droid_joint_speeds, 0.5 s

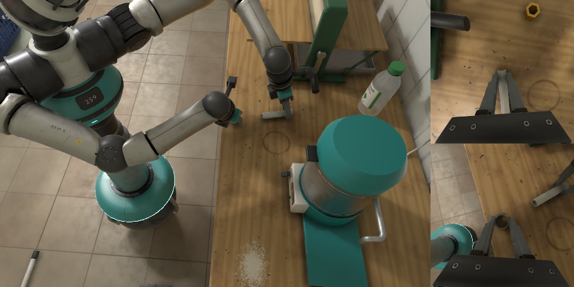R joints 67 -23 -76 63 -104 72 -34, 281 331 19, -19 48 -85, 92 39 2, 32. L joints -31 101 13 101 -101 64 79, 375 480 19, 20 23 -95, 84 -54 4, 19. Torso joints 159. Camera 669 -74 778, -40 34 -85, 65 76 -1

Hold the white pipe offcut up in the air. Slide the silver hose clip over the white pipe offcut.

[0.04, 0.19, 0.04, 0.49, -0.15, -0.16, 0.17, 1.00, 0.15, -0.03, 0.00, 0.00, 0.06, 0.15, -0.07, 1.00, 0.000]
